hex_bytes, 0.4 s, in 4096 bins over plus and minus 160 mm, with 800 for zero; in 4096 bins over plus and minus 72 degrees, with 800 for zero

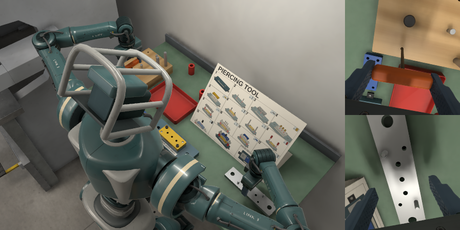R 274 1103 489, 1 100 -1, -75 0 -66, 76. L -206 970 1011, 0 100 1, 74 -1 68, 79. Base. Camera 1160, -2 80 60, 100 2 0

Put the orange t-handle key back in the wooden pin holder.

8008008008008008004F87FF7FE91F8008008005DD800800800
